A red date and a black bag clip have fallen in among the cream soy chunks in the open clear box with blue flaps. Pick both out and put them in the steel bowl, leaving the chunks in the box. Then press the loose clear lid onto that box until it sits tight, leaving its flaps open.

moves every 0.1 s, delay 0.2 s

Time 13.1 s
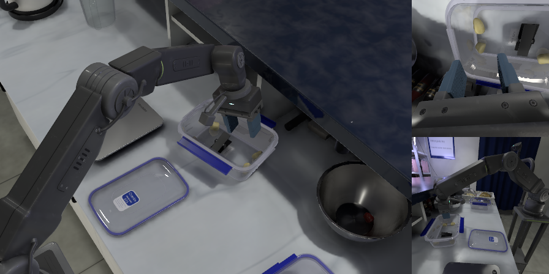C549 R520705435518597483418524552051

R479519519506509513500
R485531511504505509500
R492538503
R497534498
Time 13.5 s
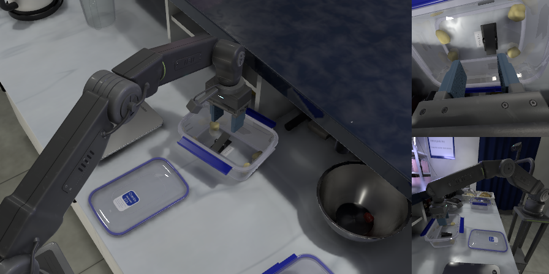C549 R510709444497600491424504565051

R499525498
R500513499
hold
hold
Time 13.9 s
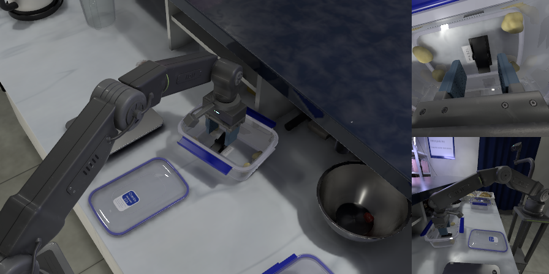C549 R508723445494600493425500567051

hold
hold
R499505501500499500500
R497510501500497500500
R497513501
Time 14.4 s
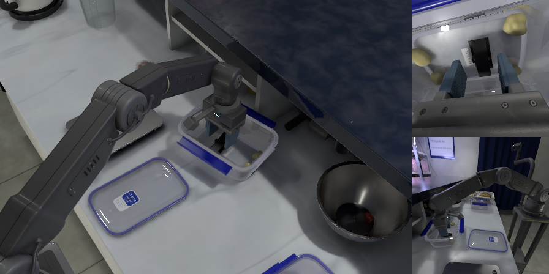C549 R508724445494600493425500566051

R499512500
R500511499
R500509499
hold
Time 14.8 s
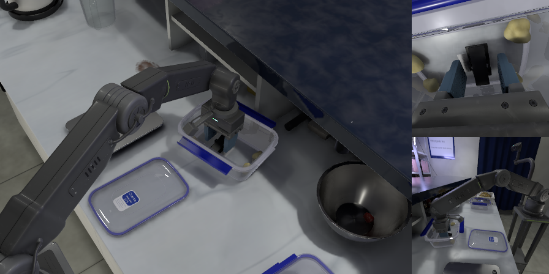C549 R507729445494600493424500564051

R500502500
hold
R500500500500500500497
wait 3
R500500500500500500497
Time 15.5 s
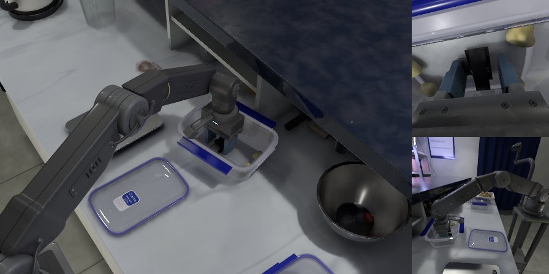C549 R507731445494600493424500564051

hold
R500500500500500500497
hold
R500500500500500500497
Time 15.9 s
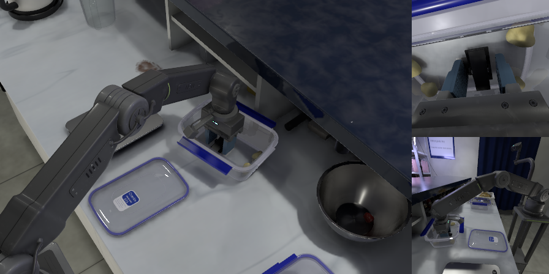C549 R507731445494600493424500564045

hold
R500500500500500500497
hold
R500500500500500500497
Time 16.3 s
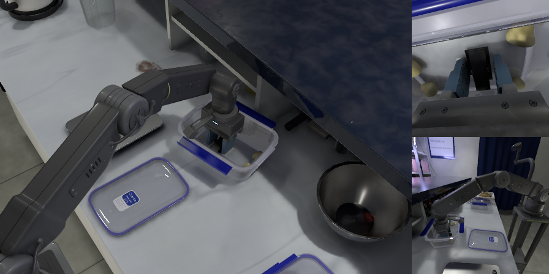C549 R507731445494600493424500564039

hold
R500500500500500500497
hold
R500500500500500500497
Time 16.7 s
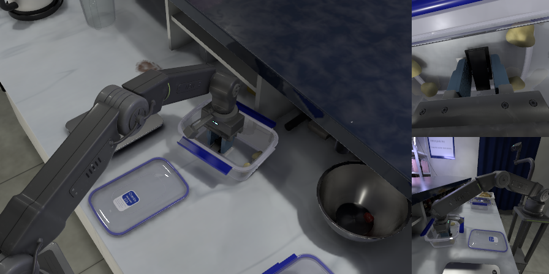C549 R507731445494600493424500564033

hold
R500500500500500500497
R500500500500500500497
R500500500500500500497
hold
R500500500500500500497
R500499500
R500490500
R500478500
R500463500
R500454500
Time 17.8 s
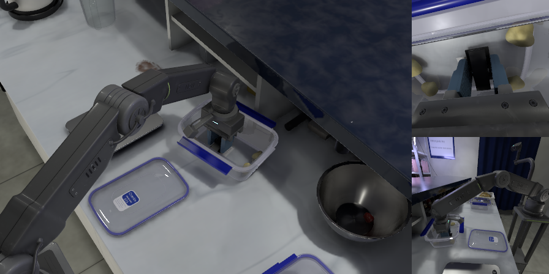C549 R507729445494600493424500564032

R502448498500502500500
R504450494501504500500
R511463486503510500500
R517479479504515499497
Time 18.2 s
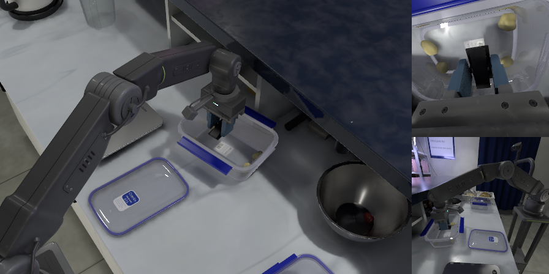C549 R507712445494600493424500565032

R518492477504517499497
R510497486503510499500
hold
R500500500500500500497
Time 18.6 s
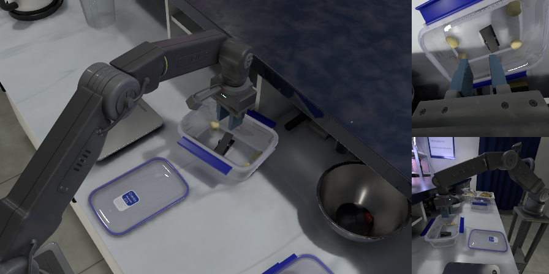C549 R513701437495600499437497578029

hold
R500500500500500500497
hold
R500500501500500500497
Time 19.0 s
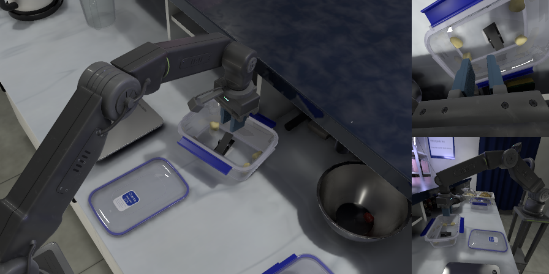C549 R514701436495600500440497580023

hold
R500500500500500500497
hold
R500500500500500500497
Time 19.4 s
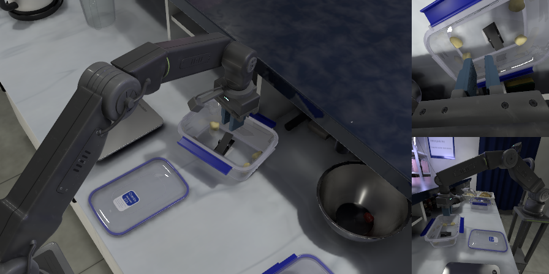C549 R514701436495600500440497580017

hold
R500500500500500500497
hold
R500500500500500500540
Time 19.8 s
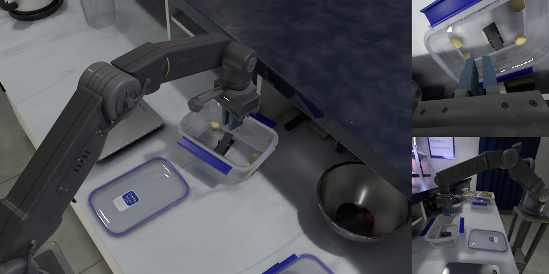C549 R514701436495600500440497580011

R499504501500497500540
R498510503499494500540
R496518506498490500540
R495524508498486500540
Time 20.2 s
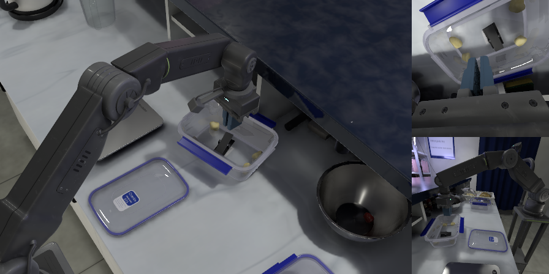C549 R514702436495600500438497578005

R494528510498483500540
R494530510498482500540
R494530510498483500540
R494527509498485500539
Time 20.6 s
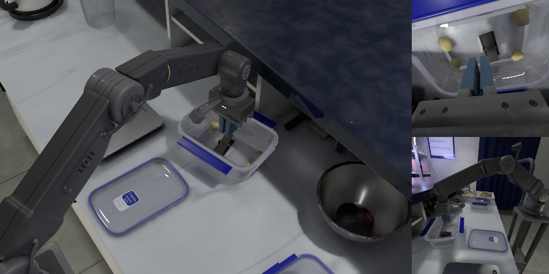C549 R512712440495600496423499564007

R495521507498488500500
R497515505499491500500
R498509503500494500500
hold
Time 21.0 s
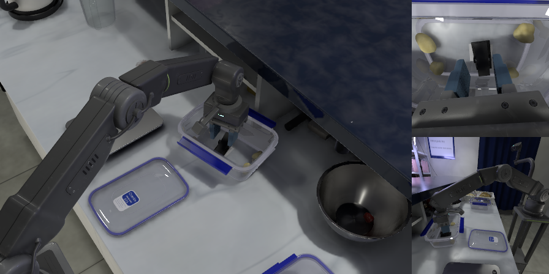C549 R510722443496600492412500547043

hold
hold
R500503499500504500500
R500507498500508500500
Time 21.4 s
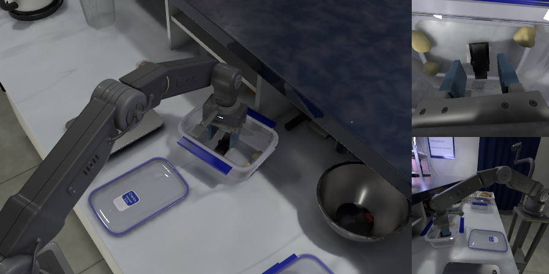C549 R509724444496600492410500544050

R500511497500507500500
R500512498500505500500
R499512499
R499511500
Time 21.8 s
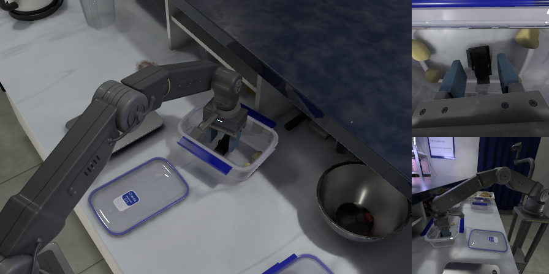C549 R509727443496600493414500551050

R499507500
R500503500
hold
R500500500500500500497
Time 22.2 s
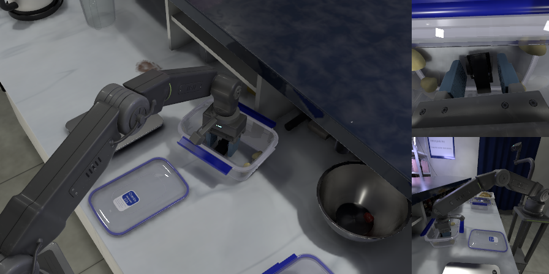C549 R509731443496600493415500552050

hold
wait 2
R500500500500500500497
hold
R500500500500500500497
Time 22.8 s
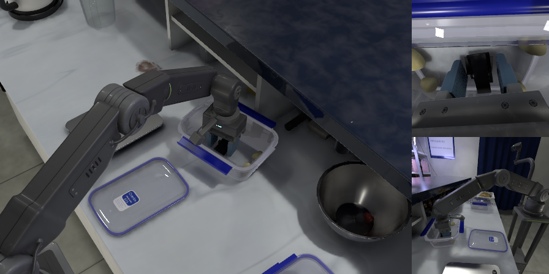C549 R509731443496600493415500552045

hold
R500500500500500500497
hold
R500500500500500500497
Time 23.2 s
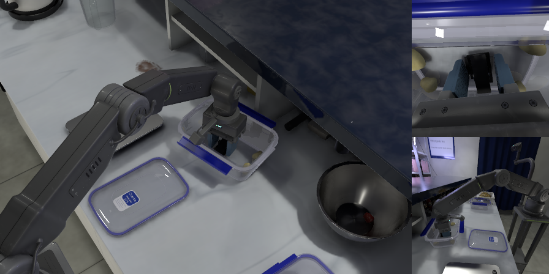C549 R509731443496600493415500552039

hold
R500500500500500500497
hold
R500500500500500500497
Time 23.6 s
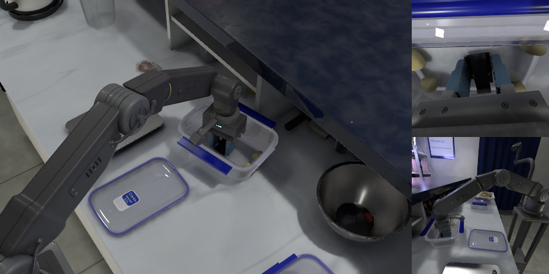C549 R509731443496600493415500552033

hold
R500500500500500500497
R500500500500500500497
R500500500500500500497
R500500500500500500497
R500500500500500500497
hold
R500500500500500500497
R500498500
R500488500
R500476500
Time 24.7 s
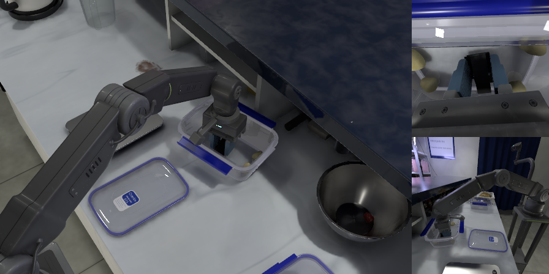C549 R509731443496600493415500552032

R500463500499500501500
R501453499
R503447497501502501500
R505449494503505501500
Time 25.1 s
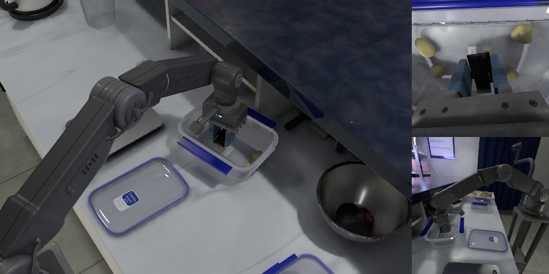C549 R509719443495600492415500552032

R510465487506510503500
R514482481508514504500
R517493479509517505500
R517496480509517504500
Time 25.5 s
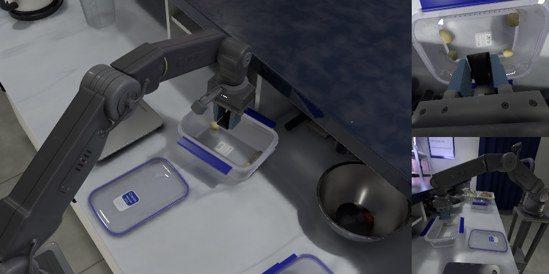C549 R512702439492600499420494560032

R517497479508517504500
R517497479508518504500
R517497480508518504500
R518497481508518503500
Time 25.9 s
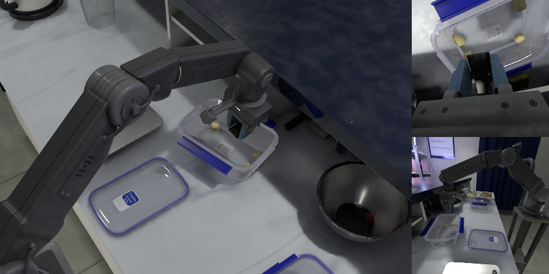C549 R519700430487598514438481576032

R518497481508517502500
R518498481508517502500
R519498481508518502500
R520498481508518502500
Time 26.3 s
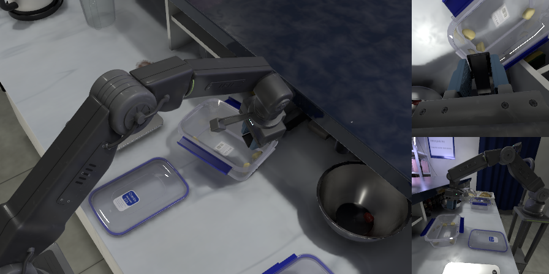C549 R526699422489595528460470586032

R520498482508518502500
R521499483508518501500
R522499483508518501500
R522500483508518501500
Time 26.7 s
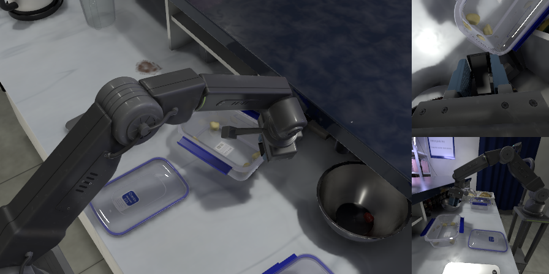C549 R534698415495591541484458590032

R523500483508518501500
R524500483508518501500
R525500483508518500500
R525500484508518500500
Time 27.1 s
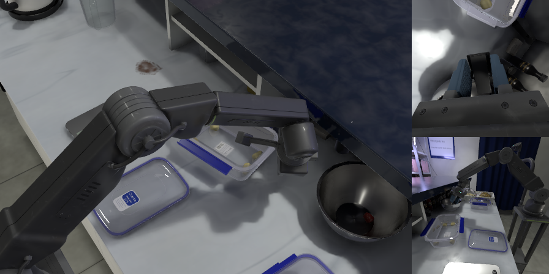C549 R544698408506585552508448585032

R526501484508518500500
R527502484508518500500
R527502483508518500500
R528501483508518499500
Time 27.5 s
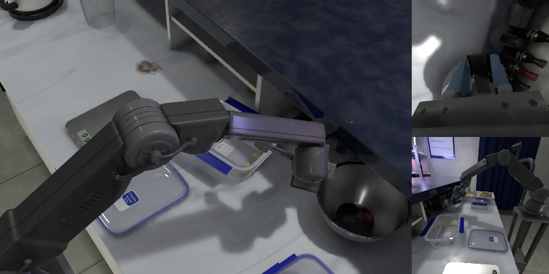C549 R555698401520579558529439573032

R528501483508518499500
R528501483508517499500
R527501483508516499500
R524501485507515499500
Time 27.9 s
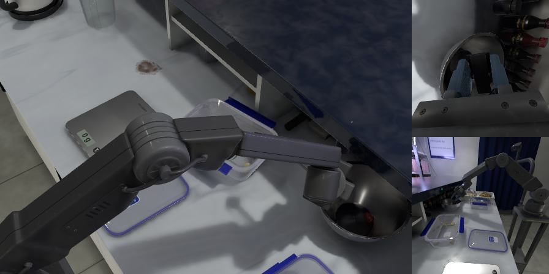C549 R566699394536572559546431556032

R518501489505512499500
R512500493504508499500
R507500496502504500500
R503500498501502500500
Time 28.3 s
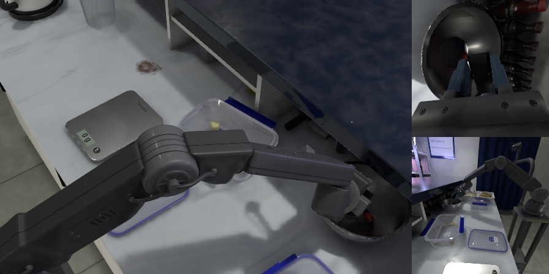C549 R575699388548566557554426540032

hold
hold
hold
R504508506
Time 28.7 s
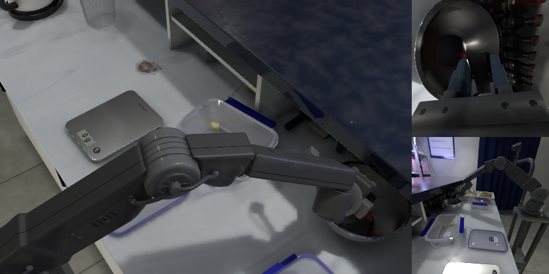C549 R576699387550565557555425537032

R509517511
R512525516
R514527517
R515528519
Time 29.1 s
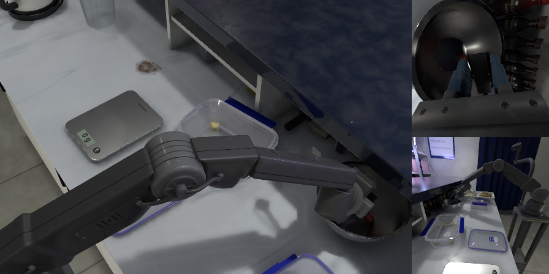C549 R579704390550565557555425537032

R515527517
R513524515500500500500
R511520513
R509516511
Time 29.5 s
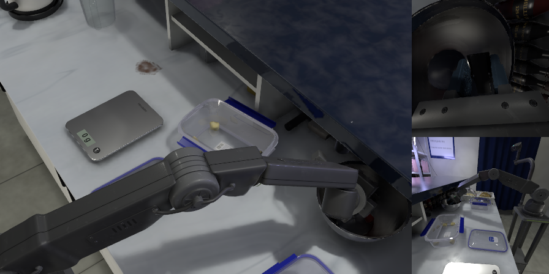C549 R585715398550565557555426537032

R508514509
R507511507
R506509506500500500514
R503505504
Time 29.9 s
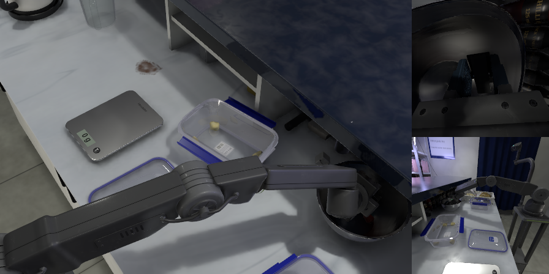C549 R588722402550566557555426538032

hold
hold
hold
hold
